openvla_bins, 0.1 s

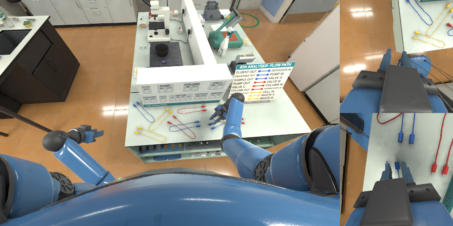R 307 55 904, -42 62 66, -44 -78 45, 30. L -384 104 681, 11 2 99, 98 19 -11, 30. Base. Camera 1669, 0 -50 -87

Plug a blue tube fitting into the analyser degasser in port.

128 128 128 128 128 128 81 128 128 128 128 128 128 80 128 128 128
